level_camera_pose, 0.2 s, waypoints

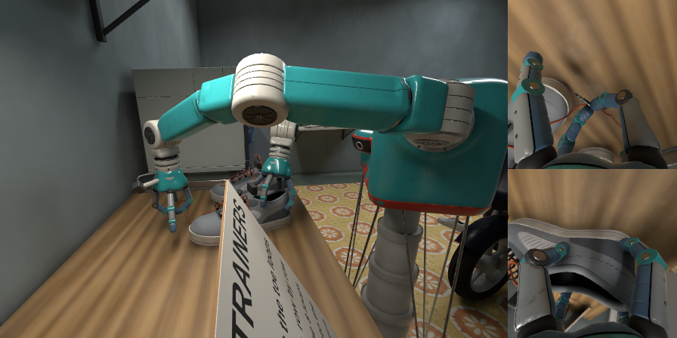R 39 302 628, -21 91 -36, 90 3 -44, 84, tips 0 -50 123, 56 0 123, 0 47 123, -56 0 123. L -218 306 584, 0 100 -1, -96 0 -26, 0, tips 0 5 111, 85 0 117, 0 -7 111, -89 0 115. Base. Camera 364, -1 30 95, 100 3 0
R510576407479591464590503456084t500500500i500500500m500500500r500500500 L445576396500600499404500474000t500500500i500500500m500500500r500500500 B500500500

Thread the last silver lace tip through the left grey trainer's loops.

R510576407480591463590502456069t501531494i448500486m508455484r539500493 L451568399508600504405509469000t500489490i499500500m500517485r500500499
